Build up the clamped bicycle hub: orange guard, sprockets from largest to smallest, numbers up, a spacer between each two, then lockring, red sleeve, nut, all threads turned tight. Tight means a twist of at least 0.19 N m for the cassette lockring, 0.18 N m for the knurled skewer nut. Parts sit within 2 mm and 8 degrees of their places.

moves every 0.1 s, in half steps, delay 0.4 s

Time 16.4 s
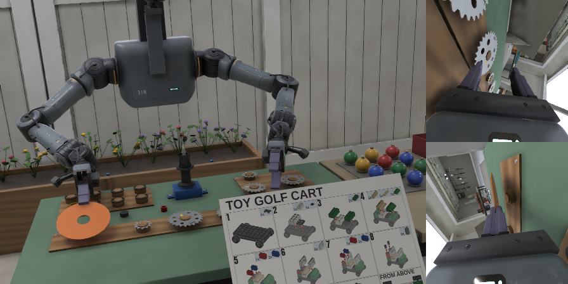C516 R401625551521533408493594532001e327593665 L539625575479538410492407463062e569581710

R560432568493488496500e491484500
R568448570489484496500
R576462573485480494500
R585474577484478491500
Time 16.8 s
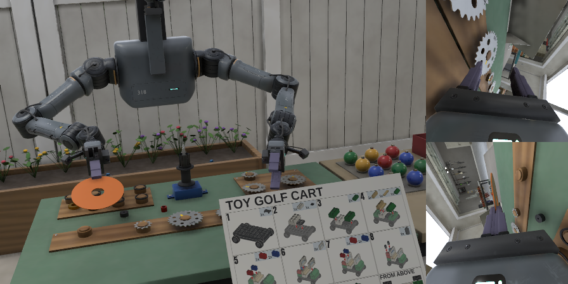C516 R410610564526531408491595530001e323590667 L539626575479538410492407463062e569581710

R589478578481476489500
R588482577480476491500
R584486575482478492500
R577492571486482492500e542540494
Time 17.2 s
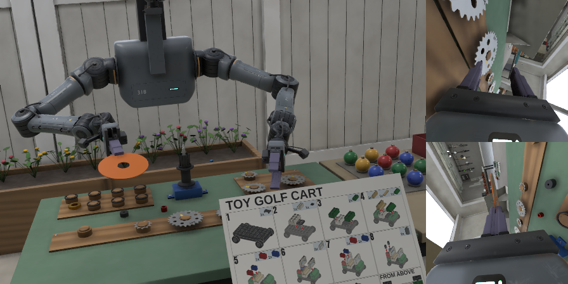C516 R426599580539521410492598520001e322589667 L539625575479538410492407463062e569581710

R570498567490488494500e547540494
R564502561493492496500
R556508555495494497500
R544516541497496498500
